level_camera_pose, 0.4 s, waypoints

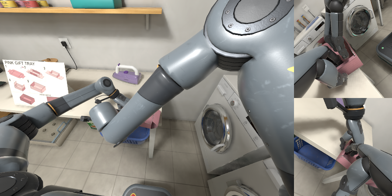R -136 463 275, -3 99 -10, 18 10 98, 96, tips 17 -30 113, 31 122 113, 6 123 114, -20 123 110. L -128 515 393, 1 100 0, -97 1 24, 1, tips 16 -41 121, 24 -58 124, 6 -60 123, -14 -61 120. Base. Camera 536, 0 70 72, 100 0 0
R466616319497599490518510598096t500500500i500500500m500500500r500500500 L468629348501600500403501524001t500500500i500500500m500500500r500500500 B500500500

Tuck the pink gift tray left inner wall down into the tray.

R467619320498600491518509598096m500499501 L468630348500600500403500525000t504483493i499515494m500503498
